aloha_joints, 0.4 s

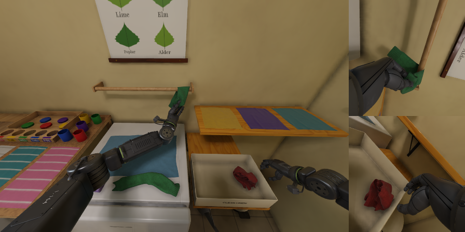R joints -63 80 39 111 66 -23 13, 440 -438 131, 17 3 -98, 97 18 18, 36, tips 13 15 105, 18 63 105, 3 64 106, -11 64 102, -23 66 92. L joints 63 16 -76 75 128 41 76, 699 -26 369, 49 -53 69, -86 -18 47, 0, tips 13 -34 105, 19 -42 106, 3 -40 106, -10 -38 102, -23 -40 92. Torso joints 715. Base. Head 0 34. Camera 140 -2 663, 82 0 -57, 0 -100 0
[1.107, 0.283, -1.329, 1.317, 2.230, 0.708, 1.332, 0.00, 0.013, -0.034, 0.105, 0.019, -0.042, 0.106, 0.003, -0.040, 0.106, -0.010, -0.038, 0.102, -0.023, -0.040, 0.092, -1.101, 1.396, 0.685, 1.936, 1.155, -0.394, 0.222, 0.44, 0.013, 0.015, 0.105, 0.018, 0.063, 0.105, 0.003, 0.064, 0.106, -0.011, 0.064, 0.102, -0.023, 0.066, 0.092, 0.715, 0.000, 0.000, 0.000, -0.001, 0.600]

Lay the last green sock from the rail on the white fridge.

[1.224, 0.402, -1.404, 1.449, 2.170, 0.569, 1.224, 0.00, 0.019, -0.075, 0.077, 0.014, -0.018, 0.092, 0.005, -0.026, 0.098, -0.010, -0.039, 0.103, -0.023, -0.040, 0.092, -1.101, 1.395, 0.686, 1.936, 1.154, -0.395, 0.221, 0.45, 0.013, 0.015, 0.105, 0.018, 0.062, 0.105, 0.003, 0.064, 0.105, -0.011, 0.065, 0.102, -0.023, 0.066, 0.092, 0.715, 0.000, 0.000, 0.000, -0.001, 0.600]
